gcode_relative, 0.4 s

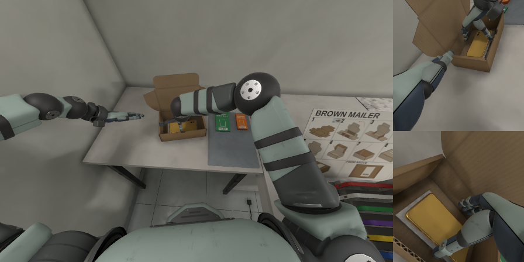R 567 44 803, 0 0 -100, 100 7 0, 81, tips 12 -10 103, 18 88 104, 3 89 105, -11 89 103. L 482 254 878, -25 -21 -94, -84 53 11, 24, tips 47 -87 62, 22 -120 81, 3 -128 86, -15 -121 82. Base. Head -5 54. Camera 128 -3 1339, 58 -5 -81, -8 -100 0

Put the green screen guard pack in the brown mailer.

T1 G91 G1 X-8.9 Y-61.1 Z47.1 A-0.1 B0.1 C15.4 S80.6
T2 G91 G1 X-0.3 Y0.2 Z0.1 A0.0 B0.0 C0.0 S24.1
